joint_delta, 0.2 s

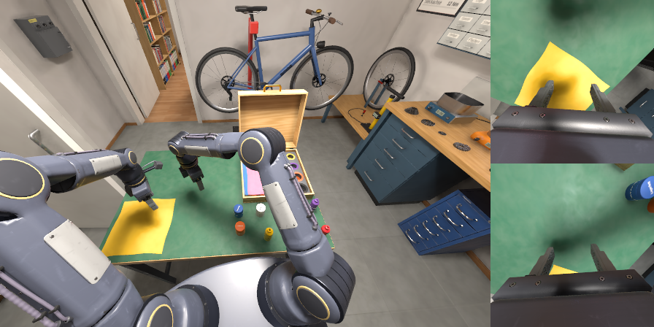R joints -30 63 12 63 -29 71 117, 511 104 999, -1 -3 -100, -92 -40 2, 68. L joints -3 30 -15 97 -13 57 -69, 455 287 998, -9 -4 -100, -91 -39 10, 68. Torso joints 584. Base. Head -12 48. Camera 51 -14 1596, 65 -14 -74, -21 -98 0

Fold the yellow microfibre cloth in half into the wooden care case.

R458532488492518480603500 L557505491494496471371500 B500500500
